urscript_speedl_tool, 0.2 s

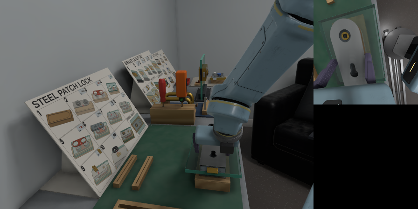R 163 339 523, 11 88 45, 96 2 -27, 72. Base. Camera 403, -3 34 94, 100 8 0

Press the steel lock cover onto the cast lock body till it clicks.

speedl(in_tool([0.007, 0.004, -0.015, -0.03, -0.01, 0.01]), a=5)
rq_move(0)
set_base([0.000, 0.000, 0.00])
